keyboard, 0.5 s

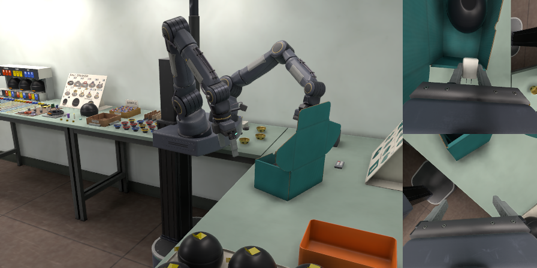R 102 474 1306, 20 98 7, 34 0 -94, 108. L 446 508 1529, -18 98 -4, -71 -11 70, 32. Base. Camera 1475, 0 30 95, 100 1 0

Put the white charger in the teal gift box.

L> a32 f63 s29 i1 e2 x2
